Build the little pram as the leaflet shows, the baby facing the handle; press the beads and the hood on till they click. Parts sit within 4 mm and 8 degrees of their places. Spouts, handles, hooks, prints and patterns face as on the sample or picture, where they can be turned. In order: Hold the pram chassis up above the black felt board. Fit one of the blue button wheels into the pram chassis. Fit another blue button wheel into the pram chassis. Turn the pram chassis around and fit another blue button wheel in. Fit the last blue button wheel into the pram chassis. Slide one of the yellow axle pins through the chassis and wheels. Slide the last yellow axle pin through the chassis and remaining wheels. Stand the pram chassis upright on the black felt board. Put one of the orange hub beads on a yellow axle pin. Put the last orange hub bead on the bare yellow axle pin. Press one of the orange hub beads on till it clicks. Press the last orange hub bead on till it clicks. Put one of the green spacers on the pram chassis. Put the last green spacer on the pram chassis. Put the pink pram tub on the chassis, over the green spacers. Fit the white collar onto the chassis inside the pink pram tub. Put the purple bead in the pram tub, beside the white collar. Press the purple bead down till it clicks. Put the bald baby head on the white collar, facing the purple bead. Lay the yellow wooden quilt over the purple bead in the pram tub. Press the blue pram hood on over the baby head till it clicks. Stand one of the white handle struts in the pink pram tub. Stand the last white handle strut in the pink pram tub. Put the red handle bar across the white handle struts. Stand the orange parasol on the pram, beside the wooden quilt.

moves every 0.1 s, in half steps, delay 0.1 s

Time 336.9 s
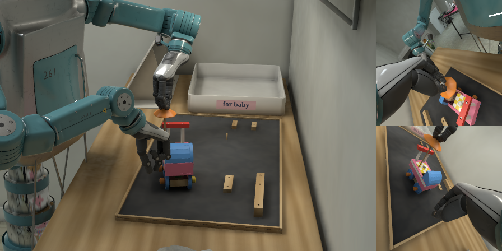C522 R480666597500600500585500553000t515537625i516556625m506544574e408621533 L486640640502600496542503591003t515463625i524445625m506446626e490607732

L490508498500500492500
L488510498500500490500
L492512498
L498514498500500498500t500491497
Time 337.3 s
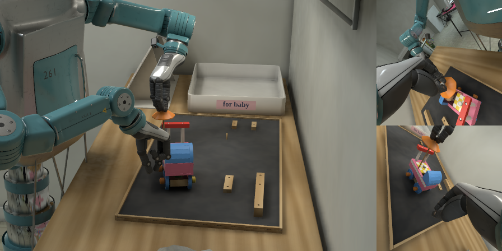C522 R480666597500600500585500553000t515537625i516556625m506544574e408621533 L485642640507600496542501591003t515463625i524445625m506446626e490607733

L500512500
L500508500
hold
L500502500
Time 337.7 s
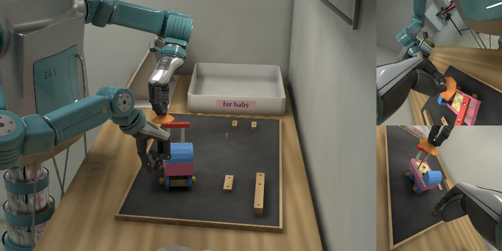C522 R480666597500600500585500553000t515537625i516556625m506544574e408621533 L484644640508600496542501591002t515463624i524445625m506446626e489608733

hold
hold
L502502500
L502506500
L504512502498500502500
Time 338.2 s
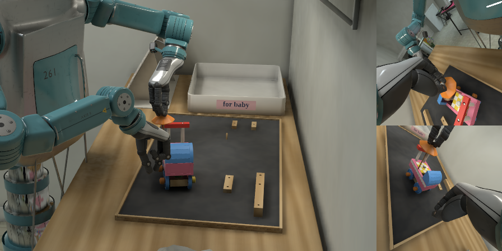C522 R480666597500600500585500553000t515537625i516556625m506544574e408621533 L485645640508600496542501591002t515463624i524445625m506446626e489609733

L506518502498500504500
L506520502498500506500
L504518500498500506500
L504514500
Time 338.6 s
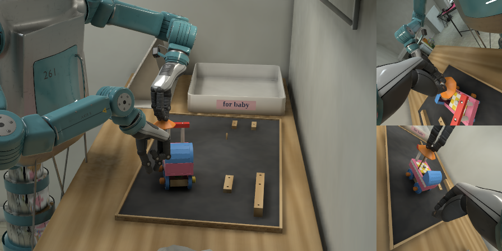C522 R480666597500600500585500553000t515537625i516556625m506544574e408621533 L486649640504600494542504591002t515463624i524445625m506446626e488611734

L504510500500500502500t500494498i499504499m500503499
Lt500498500i500501500m500501500
Lt500501500i500499500m500499500
Lt500501500m500498500
Lt500502500i500498500m500498500
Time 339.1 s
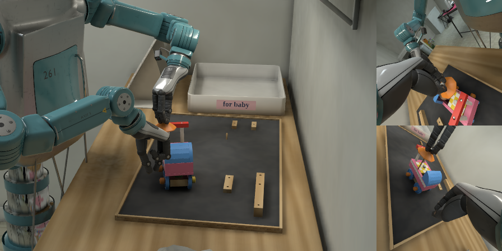C522 R480666597500600500585500553000t515537625i516556625m506544574e408621533 L486650640503600494542504591005t515464625i524444626m506444626e488611734

Lt500502500i500497500m500497500
Lt500506500i500494500m500493500
Li500494500m500491500
Lt500503500
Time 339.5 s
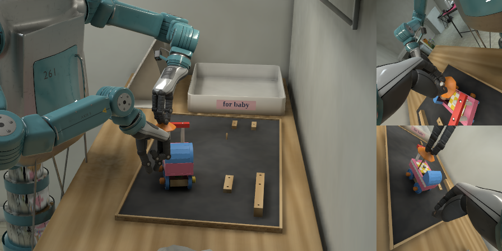C522 R480666597500600500585500553000t515537625i516556625m506544574e408621533 L486650640503600494542504591016t515469625i524438626m506438626e488611734

Lm500498500
hold
Lm500502500
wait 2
R500470500t500495500i499506500 L500488500
R500440500t500489500i499511500e514468490 L502476502500498500500t500502500i500499500m500498500
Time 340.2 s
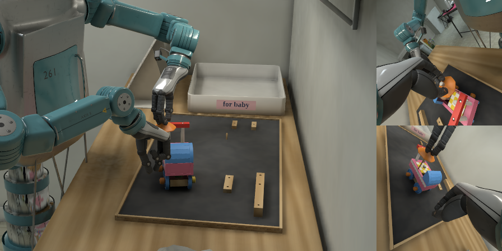C522 R480664597500600500585500553000t515537625i516557625m506544574e409620533 L486649640503600494542504591018t515470625i524436626m506437626e488611734

R502428500t500484500i499516500 L510466516500492502500t500507500i500493500m500493500
R500434500t501482499i500518500 L523464530500484502500t500512500i500488500m500487500
R500458502t501482499i500518500 L537482547502476502500t500516500i500484500m500484500
Rt500487500 L547504561502470504500t500515500i500486500m500486500
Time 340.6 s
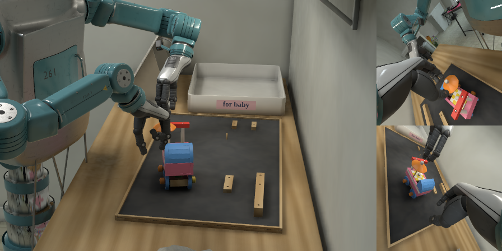C522 R480650597500600500585500553029t515517624i515578625m506544574e411614531 L491643646503600495531504595041t515481625i524425626m506424626e486607740

L551516567502466504500m500491499
R500500500 L553518567502464504500
Ri500501500 L553518567504464502500
L551520567504464502500
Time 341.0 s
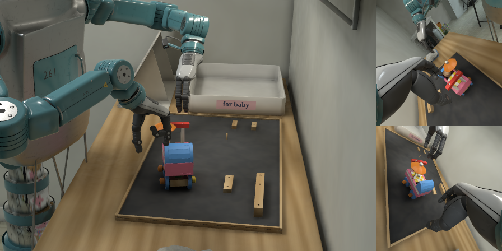C522 R480650597500600500585500553039t515509625i515584625m506544574e412614531 L502646661501600497505503600060t515491625i524416626m506416625e479603752

L551518565504466502500
L549516561502468502500
L537514547502476502500
L523508532502484500500
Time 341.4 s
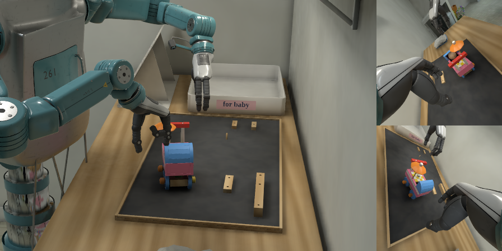C522 R480650597500600500585500553039t515509625i515584625m506544574e412614531 L512650674499600499483501598060t515491625i524416626m506416625e473600759

L512504516502492500500
hold
hold
hold
L518500496e510498492
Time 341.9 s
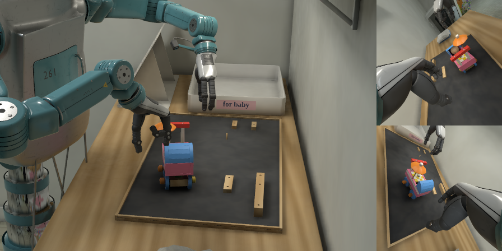C522 R480650597500600500585500553039t515509625i515584625m506544574e412614531 L513651676499600500479500598060t515491625i524416626m506416625e472599760

L538500493
L548500493
L544500495
L526498498
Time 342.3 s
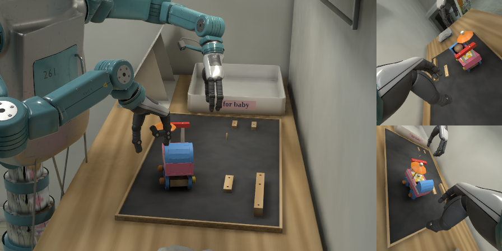C522 R480650597500600500585500553039t515509625i515584625m506544574e411614531 L521651674499600500479500598060t515491625i524416626m506416625e476601755

hold
hold
hold
hold
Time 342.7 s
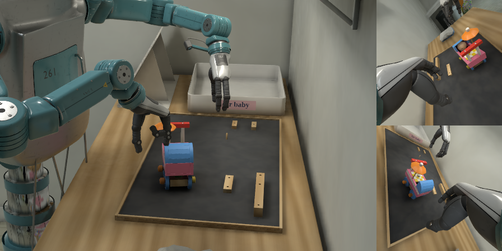C522 R480650597500600500585500553039t515509625i515584625m506544574e411614531 L523650674499600500479500598060t515491625i524416626m506416625e477601754

hold
hold
hold
hold
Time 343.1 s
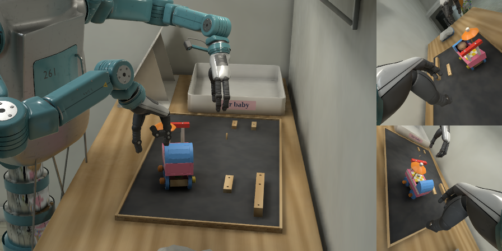C522 R480650597500600500585500553039t515509625i515584625m506544574e411614531 L523650674499600500479500598060t515491625i524416626m506416625e477601754

hold
hold
hold
hold
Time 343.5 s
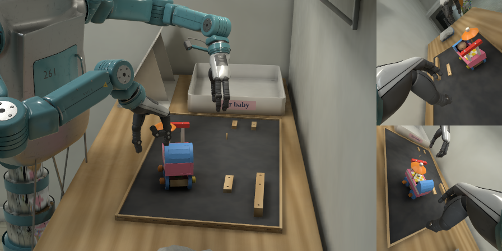C522 R480650597500600500585500553039t515509625i515584625m506544574e411614531 L523650674499600500479500598060t515491625i524416626m506416625e477601754

done
